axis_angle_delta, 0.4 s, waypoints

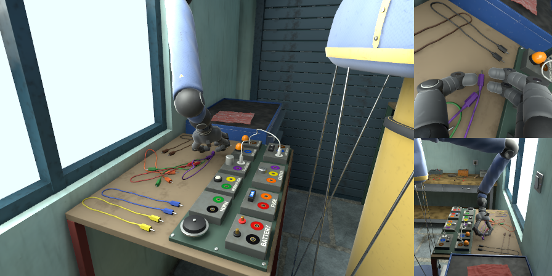R 473 -388 31, -26 -65 -72, -96 11 25, 18, tips 0 -21 158, 15 19 160, -15 19 160. Base. Camera 600 581 453, -10 -93 -36, -99 10 1

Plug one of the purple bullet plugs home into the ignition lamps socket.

position: 0.2 0.1 -1.0; rotation: 0.03 0.03 1.00 2.0; gripper: 1.8; thumb: 0.0 0.0 0.0; index: 0.0 0.0 0.0; middle: 0.0 0.0 0.0
base: 0.0 0.0 0.0
